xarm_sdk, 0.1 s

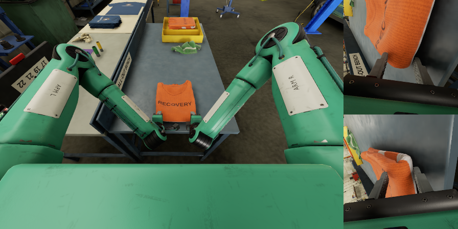R 474 -116 839, 82 0 -57, -57 0 -82, 52. L 477 69 841, 83 1 -56, -56 1 -83, 52. Base. Head 0 56. Camera 126 0 1396, 56 0 -83, 0 -100 0
right.set_servo_cartesian([473.7, -116.2, 839.3, -125.0, 0.2, -90.2])
right.set_gripper_position(404)
left.set_servo_cartesian([476.8, 68.7, 841.3, -124.2, 0.7, -89.9])
left.set_gripper_position(403)
base.move(0.0, 0.0, 0.0)
head.move(0.0, 55.9)

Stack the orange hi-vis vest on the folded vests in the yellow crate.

right.set_servo_cartesian([474.5, -115.9, 839.5, -125.0, 0.2, -90.2])
left.set_servo_cartesian([478.3, 69.0, 841.5, -124.3, 0.7, -89.9])
